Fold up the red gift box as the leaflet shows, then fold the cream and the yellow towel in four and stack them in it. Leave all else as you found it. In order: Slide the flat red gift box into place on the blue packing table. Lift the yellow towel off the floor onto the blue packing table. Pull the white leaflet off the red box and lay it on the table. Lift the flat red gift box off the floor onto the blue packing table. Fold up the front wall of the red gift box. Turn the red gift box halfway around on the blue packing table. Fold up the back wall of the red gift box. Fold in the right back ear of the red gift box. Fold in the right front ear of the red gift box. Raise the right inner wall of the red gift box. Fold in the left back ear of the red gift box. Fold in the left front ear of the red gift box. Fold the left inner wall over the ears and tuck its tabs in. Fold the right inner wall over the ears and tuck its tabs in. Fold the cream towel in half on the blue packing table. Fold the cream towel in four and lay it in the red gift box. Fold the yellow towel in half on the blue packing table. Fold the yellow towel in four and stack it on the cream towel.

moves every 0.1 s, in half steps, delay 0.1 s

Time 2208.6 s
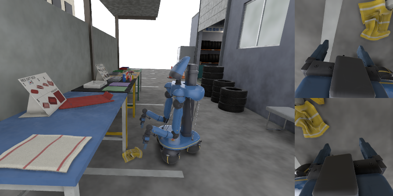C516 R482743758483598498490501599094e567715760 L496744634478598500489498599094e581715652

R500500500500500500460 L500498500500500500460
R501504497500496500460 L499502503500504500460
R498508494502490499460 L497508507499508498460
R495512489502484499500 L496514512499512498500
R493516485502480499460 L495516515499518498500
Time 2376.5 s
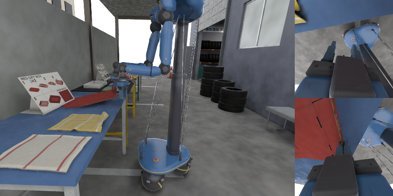C516 R422593629490599496590511542006e502523658 L454584551500600499536501593051e533524556

R503530501
hold
R499498498
hold
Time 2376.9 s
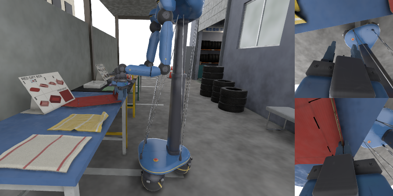C516 R422597629490599496590510542006e502523658 L453585550500600500536500593051e533524556

hold
hold
hold
hold
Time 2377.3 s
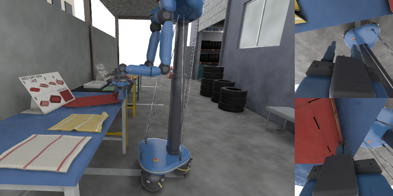C516 R423597629490599496590511542006e502523658 L453585551500600499536500593051e533524556

hold
hold
hold
hold
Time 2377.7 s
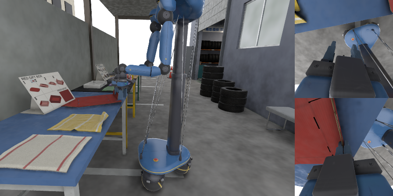C516 R423597629490599496590511542006e502523658 L453585551500600500536500593051e533524556

hold
hold
hold
hold
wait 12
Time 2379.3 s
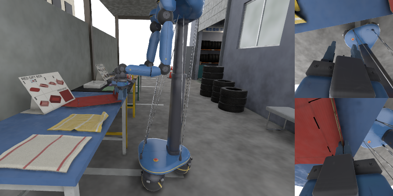C516 R423597629490599496590511542006e502523658 L453585551500600500536500593051e533524556

hold
R504502502492500514500
R509504504486500530500
R513506506483500537500
R511508507481500538500
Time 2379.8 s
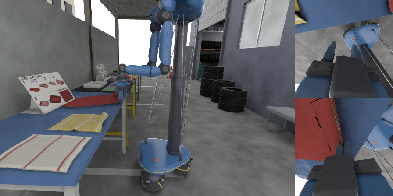C516 R424598629472595488586530540006e514525662 L453585551500600500536500593051e533524556

R510512505481500538500
R510512505483500537500
R509512504483500537500
R509512504485500536500
